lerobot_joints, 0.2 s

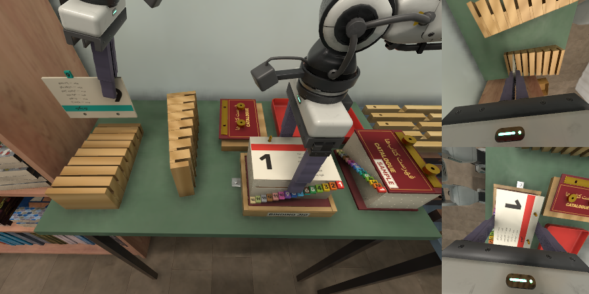R joints 116 37 -108 115 -71 80 -17, 391 -136 86, 0 0 -100, 100 -1 0, 103. L joints 118 29 -108 81 104 -102 -42, 512 227 170, 0 26 -97, -100 -1 -1, 5. Torso joints 256. Base. Head 0 50. Camera 147 0 421, 64 0 -77, 0 -100 0
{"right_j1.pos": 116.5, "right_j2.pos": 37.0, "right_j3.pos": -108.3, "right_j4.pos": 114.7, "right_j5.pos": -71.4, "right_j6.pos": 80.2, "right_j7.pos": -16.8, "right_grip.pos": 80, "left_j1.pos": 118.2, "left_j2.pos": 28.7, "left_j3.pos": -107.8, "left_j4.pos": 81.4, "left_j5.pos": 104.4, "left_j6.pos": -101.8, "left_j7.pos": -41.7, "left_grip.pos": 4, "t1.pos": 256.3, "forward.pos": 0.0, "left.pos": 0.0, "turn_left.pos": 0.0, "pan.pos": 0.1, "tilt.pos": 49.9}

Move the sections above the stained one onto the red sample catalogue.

{"right_j1.pos": 116.6, "right_j2.pos": 37.0, "right_j3.pos": -108.1, "right_j4.pos": 114.6, "right_j5.pos": -71.2, "right_j6.pos": 80.4, "right_j7.pos": -16.9, "right_grip.pos": 76, "left_j1.pos": 118.2, "left_j2.pos": 28.7, "left_j3.pos": -107.8, "left_j4.pos": 81.4, "left_j5.pos": 104.4, "left_j6.pos": -101.8, "left_j7.pos": -41.7, "left_grip.pos": 4, "t1.pos": 256.3, "forward.pos": -0.1, "left.pos": 0.0, "turn_left.pos": 0.0, "pan.pos": 0.0, "tilt.pos": 49.9}
